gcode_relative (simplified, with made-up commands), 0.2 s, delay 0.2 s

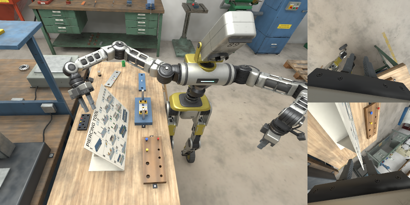R 229 -611 291, 58 40 -71, 2 87 50, 35. L 419 219 244, 0 1 -100, 70 -71 0, 29. Base. Camera 781 -358 921, -68 8 -73, 6 100 5

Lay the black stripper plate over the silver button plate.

T1 G91 G1 X-8.5 Y-8.5 Z-5.5 A-1.4 B2.5 C0.4 S45.3
